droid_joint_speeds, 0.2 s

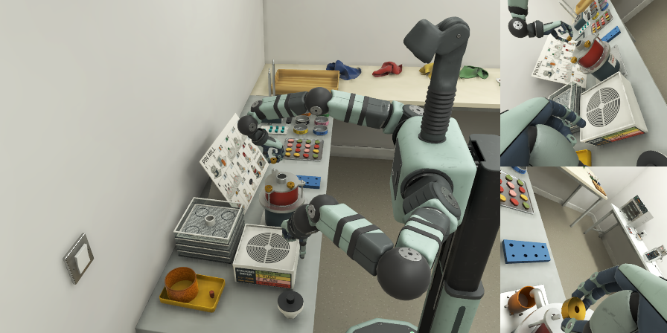R joints 107 2 -22 44 -62 -95 -160, 530 -297 248, -1 -1 -100, -86 -50 1, 19, tips 12 24 104, 20 56 105, 4 54 105, -9 36 47. L joints 132 72 56 132 48 -13 -85, 389 198 293, 0 0 -100, -49 87 0, 41, tips 13 -2 104, 12 -76 106, 5 -37 63, -8 -34 56. Torso joints 817. Base. Camera 303 1048 1118, 19 -81 -55, -98 -20 -5

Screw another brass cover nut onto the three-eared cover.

[0.00, -0.01, -0.07, 0.04, -0.10, 0.12, 0.05, 0.96, 0.000, 0.000, 0.000, 0.000, 0.000, 0.000, 0.000, 0.000, 0.000, 0.000, 0.000, 0.000, 0.00, 0.00, 0.00, 0.00, 0.00, 0.00, 0.00, 0.49, 0.000, 0.000, 0.000, 0.000, 0.000, 0.000, 0.000, 0.000, 0.000, 0.000, 0.000, 0.000, 0.000, 0.000, 0.000, 0.00]
